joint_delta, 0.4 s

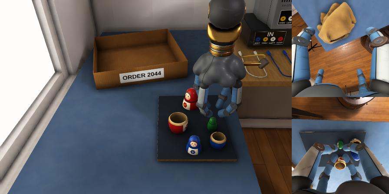R joints 63 103 -132 127 74 -49 38, 475 -363 101, -1 0 -100, 89 46 -1, 29, tips 0 -24 179, 25 0 179, 0 24 179, -25 0 179. L joints -29 72 78 93 108 103 -150, 715 402 252, 0 0 -100, 0 -100 0, 195, tips 0 110 179, 110 0 179, 0 -110 179, -110 0 179. Torso joints 414. Camera 780 144 571, -16 -79 -59, -97 25 -6

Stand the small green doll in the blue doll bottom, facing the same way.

R524468522498484466556501t500500500i500500500m500500500r500500500 L501501499500499500500500 T499
